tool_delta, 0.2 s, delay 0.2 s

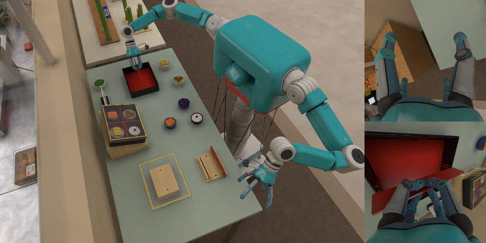R -300 1016 1131, 20 84 -51, -46 -38 -80, 2, tips 0 -7 122, 8 0 122, 0 8 122, -8 0 122. L 246 953 341, -39 81 -44, -58 16 80, 126, tips 0 73 123, 73 0 123, 0 -73 123, -73 0 123. Base. Camera 1107, -3 81 58, 100 3 0

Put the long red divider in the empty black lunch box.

R499502504498499498498t500524481i466500468m500466468r534500468 L500500500 B500500500
